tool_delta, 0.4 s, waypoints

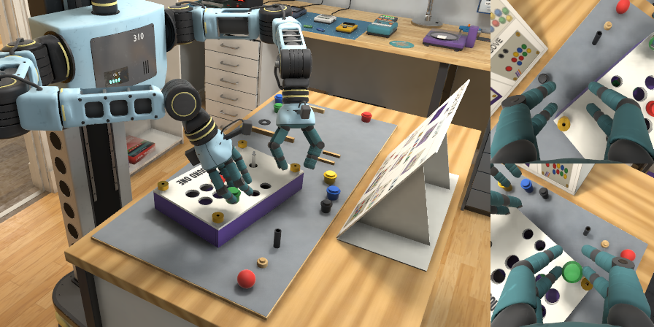R 6 551 818, 51 86 0, 3 -1 -100, 26, tips 18 -21 131, 19 21 131, -19 23 131, -19 -23 132. L 132 561 938, 4 89 -45, -99 -2 -14, 45, tips 19 31 131, 19 -31 131, -19 -31 131, -19 30 131. Base. Camera 679, 2 52 86, 100 -3 0

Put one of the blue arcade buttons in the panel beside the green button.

R458417473514502480501t500499500i500501500m500493498r500508497 L490407525498509507501t500500500i500500500m500500500r500500500
